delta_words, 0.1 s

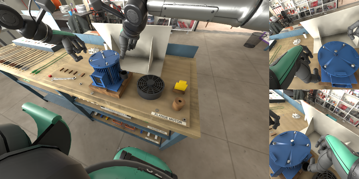R -71 215 388, -32 95 0, -2 -1 100, 24, tips 16 20 106, 17 74 107, 7 43 74, -10 40 66, -21 39 60. L -243 213 383, 33 95 0, 2 0 -100, 23, tips 16 -20 107, 16 -74 107, 6 -43 74, -10 -40 66, -21 -39 60. Base. Head 21 43. Camera 412, -4 77 63, 100 5 0

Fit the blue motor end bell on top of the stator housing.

R up 3 close 1t500500500i499500500m500500500r500500499l500500499 L up 4 open 1t500500500i500500500m500500499r500500500l500500500 B500500500
